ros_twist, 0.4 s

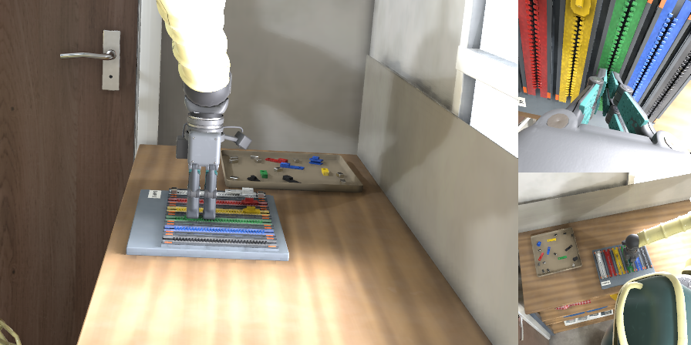R 439 -434 42, 0 1 -100, -55 -84 -1, 6. Base. Camera -390 -1676 509, 59 77 -26, 80 -59 6

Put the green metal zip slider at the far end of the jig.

twist: {linear: {x: 0.137, y: -0.092, z: 0.004}, angular: {x: 0.00, y: 0.00, z: 0.00}}
gripper: {position: 0.000}
cmd_vel: {linear: {x: 0.000, y: 0.000}, angular: {z: 0.000}}
